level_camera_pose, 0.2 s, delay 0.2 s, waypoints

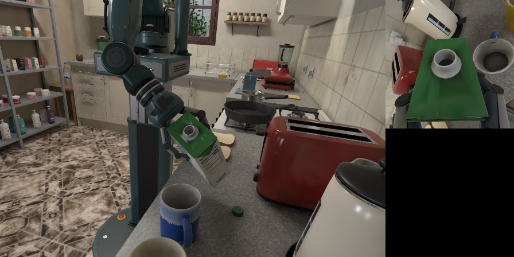R 20 203 426, 71 65 -25, -70 62 -37, 53, tips 0 -34 122, 10 33 123, -10 34 123. Camera 376, 2 37 93, 100 -6 0
R505551357571565475430562463053t500500500i500500500m500500500

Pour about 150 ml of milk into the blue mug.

R504555355572568485431564466039t500529491i500474494m500476495
